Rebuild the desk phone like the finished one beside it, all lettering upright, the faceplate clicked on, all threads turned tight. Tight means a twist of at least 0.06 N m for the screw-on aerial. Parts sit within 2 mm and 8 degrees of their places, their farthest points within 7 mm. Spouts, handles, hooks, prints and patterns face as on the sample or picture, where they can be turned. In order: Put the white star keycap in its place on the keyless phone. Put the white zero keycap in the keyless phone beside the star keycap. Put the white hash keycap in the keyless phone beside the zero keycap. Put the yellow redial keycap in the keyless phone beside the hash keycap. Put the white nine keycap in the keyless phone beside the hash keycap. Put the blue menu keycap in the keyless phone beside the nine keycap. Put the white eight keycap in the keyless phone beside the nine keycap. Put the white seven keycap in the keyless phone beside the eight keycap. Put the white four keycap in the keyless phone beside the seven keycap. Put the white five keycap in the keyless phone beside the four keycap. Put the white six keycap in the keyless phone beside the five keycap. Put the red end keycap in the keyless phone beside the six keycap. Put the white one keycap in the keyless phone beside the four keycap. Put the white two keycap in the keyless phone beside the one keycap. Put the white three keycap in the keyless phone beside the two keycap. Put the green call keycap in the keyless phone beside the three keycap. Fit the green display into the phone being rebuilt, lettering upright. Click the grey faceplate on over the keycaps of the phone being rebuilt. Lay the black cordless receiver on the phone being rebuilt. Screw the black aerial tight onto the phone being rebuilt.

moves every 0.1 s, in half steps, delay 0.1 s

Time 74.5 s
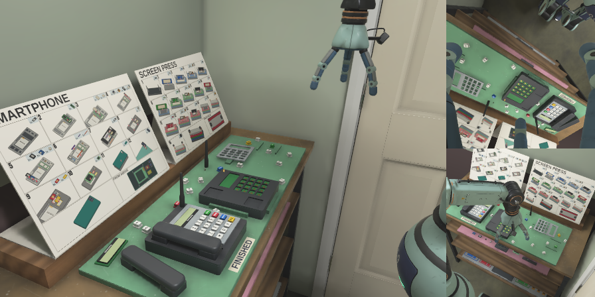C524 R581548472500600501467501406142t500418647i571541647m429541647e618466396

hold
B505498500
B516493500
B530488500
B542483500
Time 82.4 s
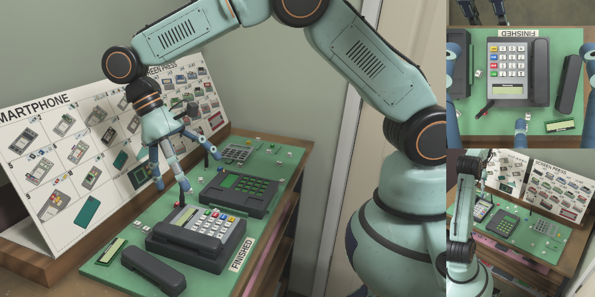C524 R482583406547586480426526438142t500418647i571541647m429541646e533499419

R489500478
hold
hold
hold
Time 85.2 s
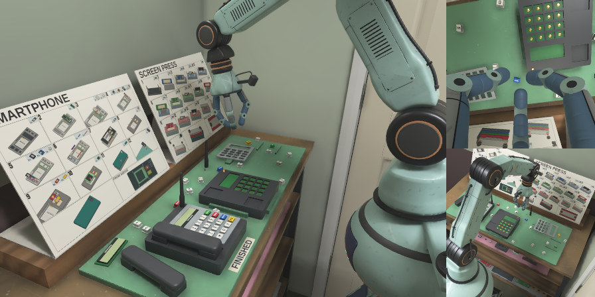C524 R511581484523597489413515454021t500477646i513508645m486508645e559483445

R529514578505504506500t500500501i504502501m497501501
R529516578505504506500m493504504
R531516579507504507500i510506505
R529518578504504508500
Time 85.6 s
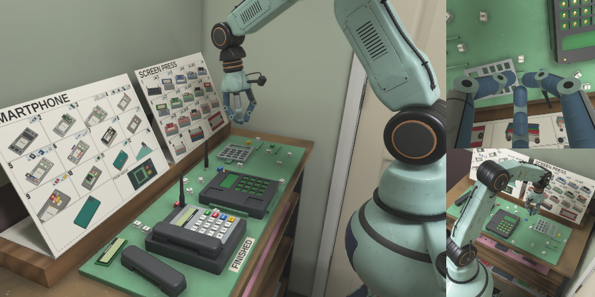C524 R517584502518598492411512456015t500482646i513507645m487507645e561485452

R529518578504504508500
R531520579505504506500
R529518578505504506500
R530520576505504506500
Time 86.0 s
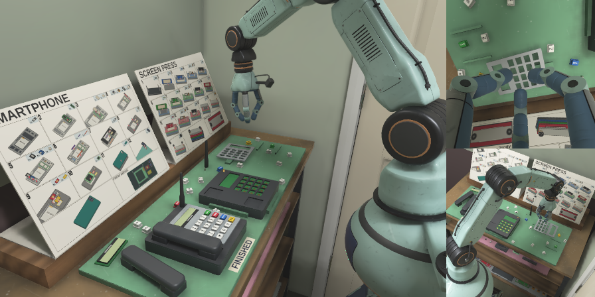C524 R523588519512599494409509459023t500480647i517509647m483509647e562489460

R530520576504504508500
R529520578504504508500
R529522578505504506500
R529526575505504506500
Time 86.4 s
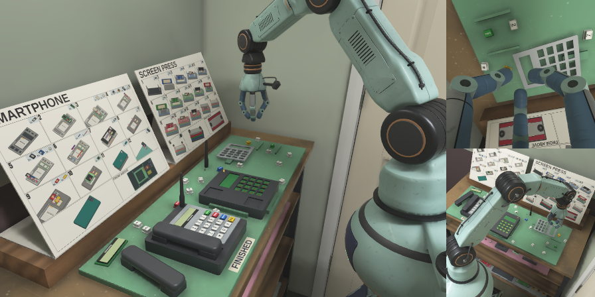C524 R530592536506600497408505462023t500480647i517509647m483509647e565494470

R528536572504504508500
R527546564503504507500
R517556546504504505500
R511558527
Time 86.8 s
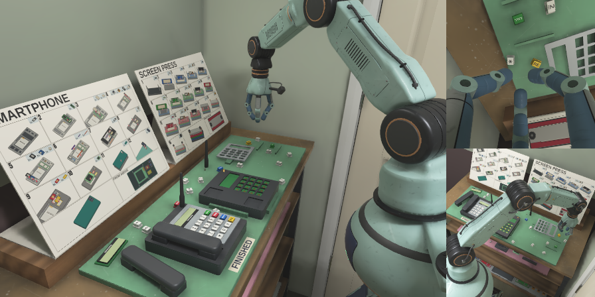C524 R536600552501600499406501465023t500480647i517509647m483509647e567503480

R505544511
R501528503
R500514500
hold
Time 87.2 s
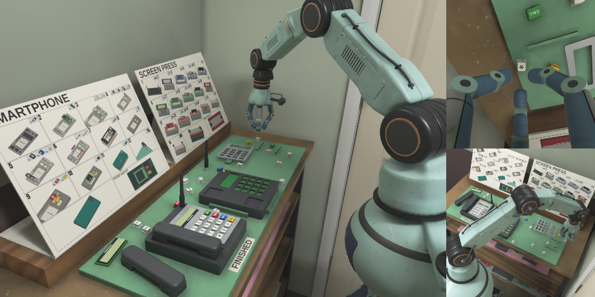C524 R537610556500600500406500466023t500480647i517509647m483509647e567508485

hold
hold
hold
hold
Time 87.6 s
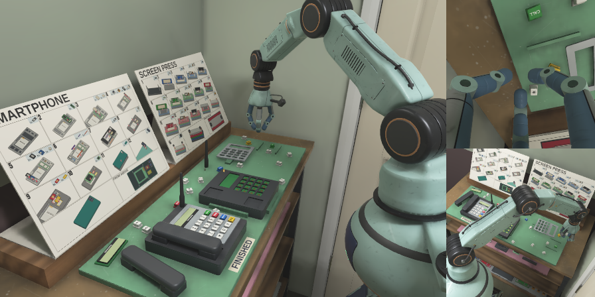C524 R537611556500600500406500466023t500480647i517509647m483509647e566509485

R483500503
R463502508
R439512514
R427522518500498500500
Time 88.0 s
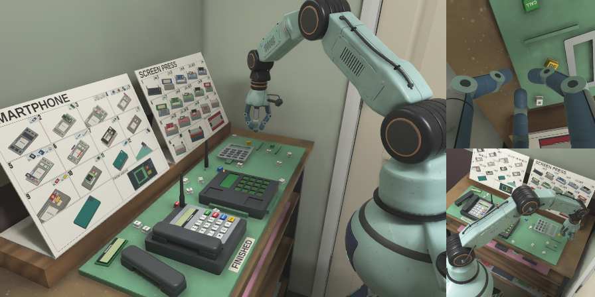C524 R533611557500600500406500466023t500480647i517509647m483509647e565511485

R451534512
R483540503
R500536500
R501526498
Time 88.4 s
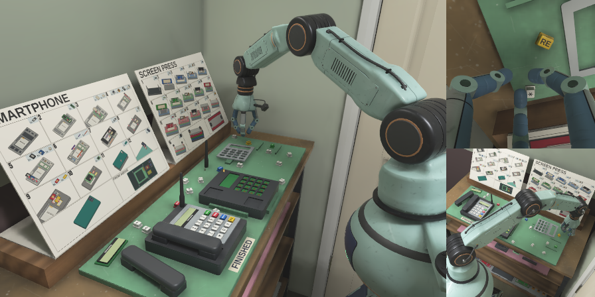C524 R523617559501600500406501465023t500480647i517509647m483509647e559521489

R500514500
hold
Rm499501500
hold
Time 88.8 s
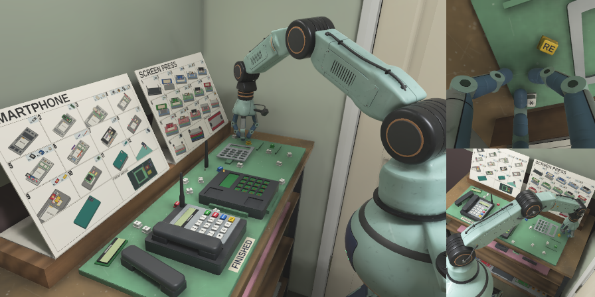C524 R523621559500600500406500465023t500480647i517509647m484509647e559523489

R500500500500502500500
R497484501500506500500
R493468503500518500500
R482470505500548500500
R473482508500576500500
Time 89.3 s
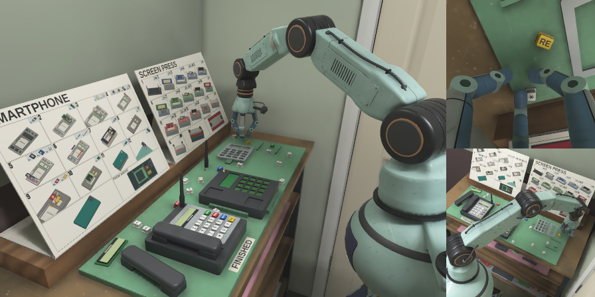C524 R522617559500600500404500472023t500480647i517509647m483510647e559521489

R467490509500590500500
R470496509500588500500
R477510506500568500500
R485524504500544500500
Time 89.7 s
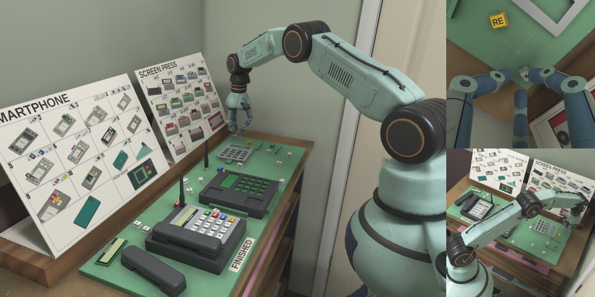C524 R516614561500600501406500533024t500480647i517509647m483510647e557526489

R493530503500522500500
R497528501
R500518500
hold
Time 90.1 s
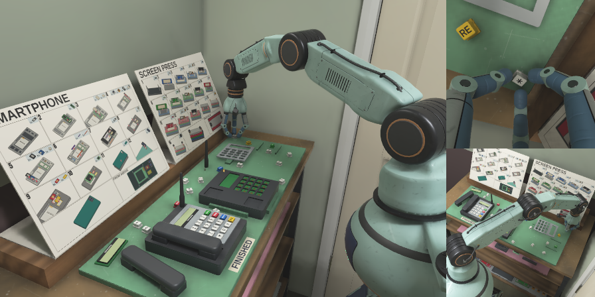C524 R514620562501600500415500552024t500480647i517509647m483510647e555531490

hold
R503500499
Ri501501500
hold
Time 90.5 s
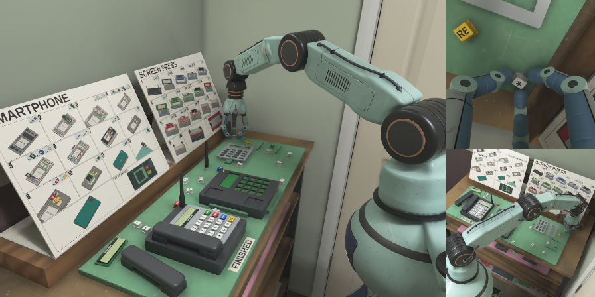C524 R514621562500600500415500552023t500480647i517510647m483510646e555531490

hold
hold
R501498498
hold
R500500500
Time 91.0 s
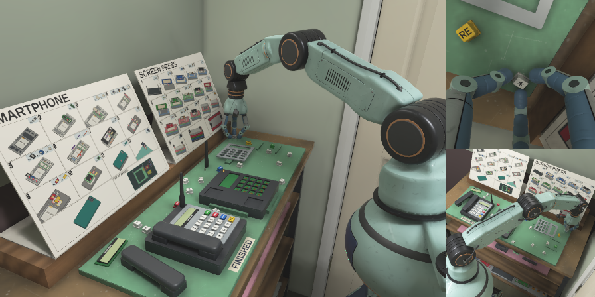C524 R514620561500600500415500552024t500480647i518510647m483510647e555531490

hold
hold
Rt500505500i496497500m504497500
hold
Rt500506500i496497500m504497500
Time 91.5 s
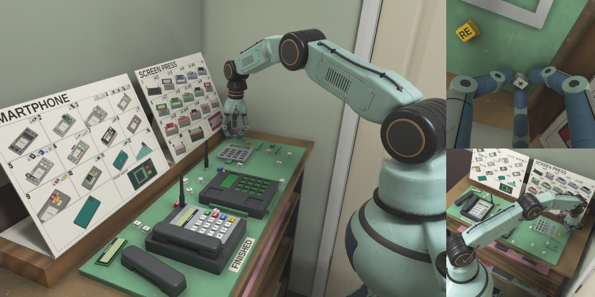C524 R514621561500600500415500552023t500481647i517510647m483510647e555531490

Rt500505500i495498500m505498500
Rt500505500i495498500m505498500
Rt500501499i499500499m501500499
Rt500502499i497498498m503498498
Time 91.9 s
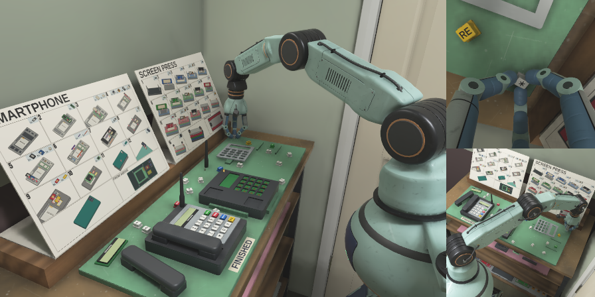C524 R514620561500600501415500552013t500487647i513507647m487507647e555531490

Rt500502498
hold
hold
R500482500
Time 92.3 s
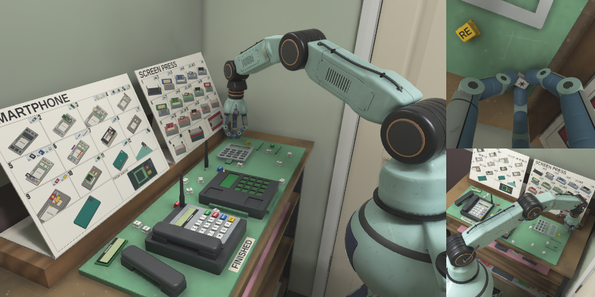C524 R514621561500600500415500552012t500487647i513507647m487507647e555531490

R501466496500496500500
R503462463498484499500
R506466427495470497500
R510472407493460495500
